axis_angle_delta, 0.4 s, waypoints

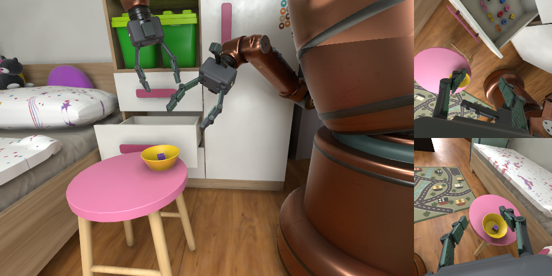R 355 420 547, -14 81 -58, 80 43 42, 90. L 540 388 615, -18 -17 -97, -21 -96 21, 90. Camera -85 708 680, 73 -58 -35, -63 -78 -2

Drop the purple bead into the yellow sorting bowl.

done
